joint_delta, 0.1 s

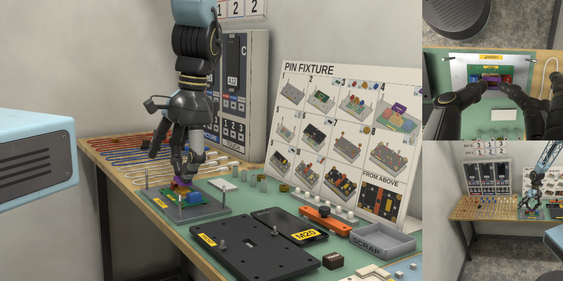R joints 17 36 18 124 -11 26 -51, 572 19 77, -6 10 -99, 52 85 6, 18, tips 0 -21 176, 30 111 167, 0 20 178, -30 111 168. Torso joints 516. Base. Camera -135 -482 350, 83 50 -23, 52 -85 0

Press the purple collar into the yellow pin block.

R485498488504493490512485t500503499i500500500m500495498r500500500
